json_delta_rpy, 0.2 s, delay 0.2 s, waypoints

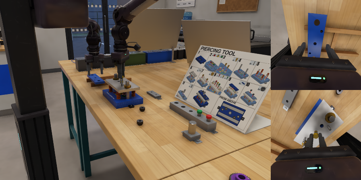R 318 -20 129, 0 2 -100, -81 -58 -1, 19. L 333 315 69, 0 0 -100, 99 -17 0, 72. Base. Camera -219 -888 403, 55 77 -33, 81 -58 -1

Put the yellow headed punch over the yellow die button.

{"right": {"position": {"x": -0.1, "y": -0.6, "z": -5.5}, "rotation": {"roll": -0.9, "pitch": 0.0, "yaw": -0.3}, "grip": 0.06}, "left": {"position": {"x": 0.1, "y": 0.2, "z": -0.1}, "rotation": {"roll": 0.1, "pitch": -0.2, "yaw": -0.5}}, "base": {"forward": 0.3, "left": 0.1, "turn_left": 0.0}}
